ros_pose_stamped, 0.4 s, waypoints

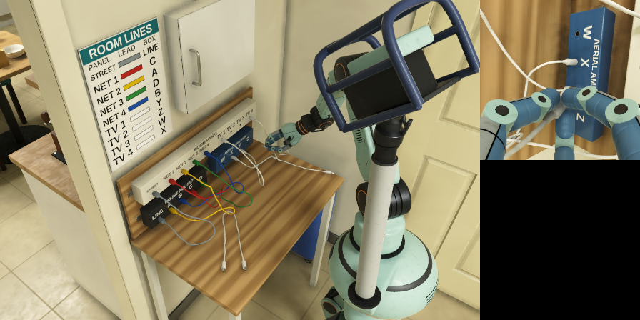R 497 -192 184, 68 32 -67, 73 -42 54, 8, tips 0 -9 148, 9 5 147, -11 12 147. Base. Camera -186 913 1200, 46 -61 -64, -80 -60 -1
pose: {position: {x: 0.4967, y: -0.1920, z: 0.1844}, orientation: {x: 0.740, y: 0.534, z: 0.402, w: 0.075}}
gripper: {position: 0.0080}
thumb: {thumb_x: 0.0000, thumb_y: -0.0088, thumb_z: 0.1479}
index: {index_x: 0.0090, index_y: 0.0054, index_z: 0.1468}
middle: {middle_x: -0.0114, middle_y: 0.0123, middle_z: 0.1468}
base: {forward: 0.0000, left: 0.0000, turn_left: 0.000}

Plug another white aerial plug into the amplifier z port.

pose: {position: {x: 0.5353, y: -0.2057, z: 0.1143}, orientation: {x: 0.851, y: 0.341, z: 0.395, w: 0.058}}
gripper: {position: 0.0000}
thumb: {thumb_x: 0.0000, thumb_y: 0.0011, thumb_z: 0.1432}
index: {index_x: 0.0086, index_y: 0.0048, index_z: 0.1472}
middle: {middle_x: -0.0040, middle_y: 0.0003, middle_z: 0.1414}
